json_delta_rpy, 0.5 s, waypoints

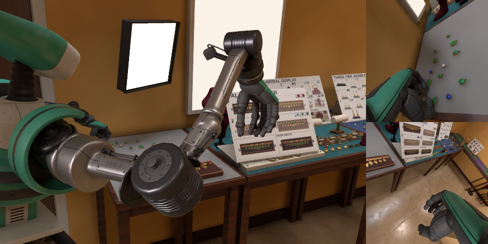R 419 -442 338, -19 0 -98, 98 0 -19, 36, tips 15 21 124, 21 72 125, 4 72 125, -12 73 122, -27 75 109. L 525 442 13, 7 0 -100, -100 -6 -7, 12, tips 17 -28 107, 17 -66 107, 6 -43 74, -10 -40 66, -21 -39 60. Base. Camera -219 -862 600, 67 67 -31, 71 -70 2

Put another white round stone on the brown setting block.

{"right": {"position": {"x": 0.2, "y": -0.3, "z": -0.2}, "thumb": {"thumb_x": -0.1, "thumb_y": -0.4, "thumb_z": -0.1}, "index": {"index_x": -0.2, "index_y": 0.6, "index_z": -0.3}, "little": {"little_x": -0.1, "little_y": 0.1, "little_z": 0.0}}, "left": {"position": {"x": -0.1, "y": 18.4, "z": -2.9}, "rotation": {"roll": 0.5, "pitch": 0.1, "yaw": 2.2}, "thumb": {"thumb_x": 0.1, "thumb_y": 0.2, "thumb_z": 0.1}, "index": {"index_x": 0.1, "index_y": 0.6, "index_z": 0.3}, "middle": {"middle_x": 0.4, "middle_y": -0.1, "middle_z": -0.4}, "ring": {"ring_x": 0.0, "ring_y": 0.0, "ring_z": 0.2}, "little": {"little_x": 0.5, "little_y": -0.1, "little_z": -0.5}}, "base": {"forward": 0.0, "left": 0.3, "turn_left": 0.0}}
